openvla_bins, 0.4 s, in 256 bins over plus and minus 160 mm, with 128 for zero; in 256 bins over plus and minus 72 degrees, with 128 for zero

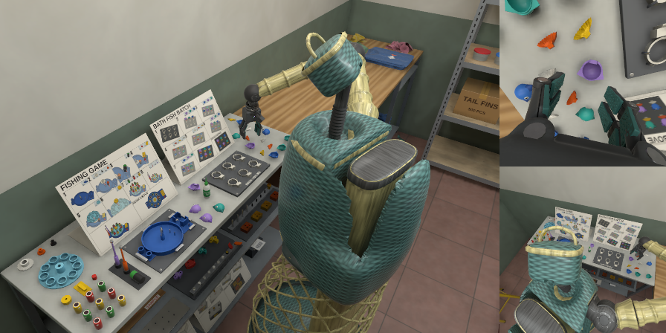R 2 -173 1961, -6 74 67, -91 24 -34, 70. Camera 1137, 3 -79 -61

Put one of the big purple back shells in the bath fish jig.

134 147 115 122 123 122 160
